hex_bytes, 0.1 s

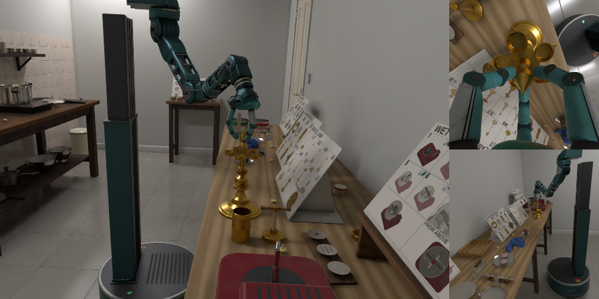R 76 254 1117, 1 100 -1, -46 1 89, 31, tips 0 -23 152, 21 12 152, -21 12 153. Base. Camera 535, 1 26 96, 100 -4 0

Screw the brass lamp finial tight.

8088028017F780985CD8F8008227E37BE7DA7D78437DA7D8800800800
